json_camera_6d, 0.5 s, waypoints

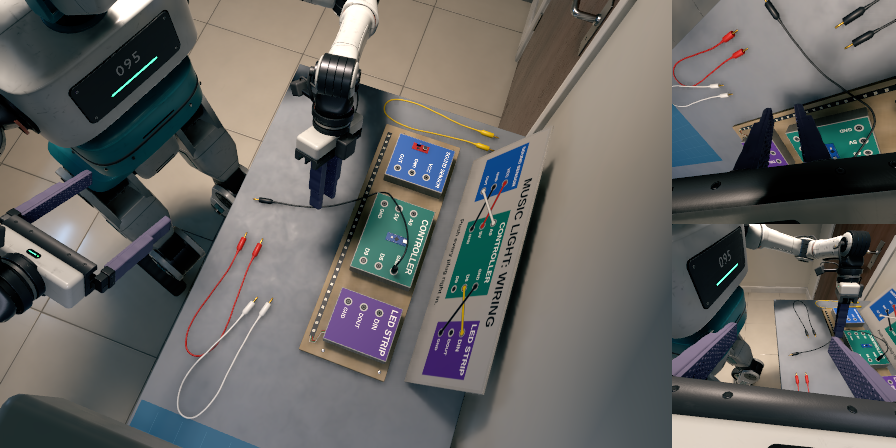R -307 -29 768, 41 -54 73, 86 49 -13, 128. L -25 -53 1016, -10 68 73, 61 -53 59, 30. Camera 1071, 2 -35 -94
{"right": {"position": [-0.307, -0.029, 0.768], "rotation": [0.291, -0.686, -0.667, 0.863, 0.489, -0.127], "gripper": 0.128}, "left": {"position": [-0.025, -0.053, 1.016], "rotation": [-0.787, -0.502, 0.359, 0.609, -0.533, 0.588], "gripper": 0.030}}

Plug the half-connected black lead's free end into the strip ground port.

{"right": {"position": [-0.307, -0.029, 0.768], "rotation": [0.291, -0.686, -0.667, 0.863, 0.489, -0.127], "gripper": 0.128}, "left": {"position": [-0.103, -0.074, 1.051], "rotation": [-0.842, -0.467, -0.271, 0.283, -0.809, 0.515], "gripper": 0.030}}
